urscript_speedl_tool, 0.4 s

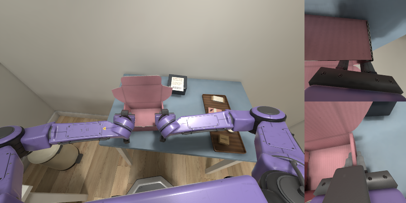R 58 600 364, -3 71 70, 100 0 4, 13. L -145 591 353, -14 70 70, -99 -16 -4, 34. Base. Head -8 53. Camera 634, 0 80 60, 100 0 0

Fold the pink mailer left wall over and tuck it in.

speedl(in_tool([0.000, 0.000, 0.000, 0.00, 0.00, 0.00]), a=5) # right
rq_move(254) # right
speedl(in_tool([0.002, 0.015, 0.003, 0.07, -0.01, -0.06]), a=5) # left
rq_move(202) # left
set_base([0.000, 0.000, 0.000])
set_head([0.00, 0.00])
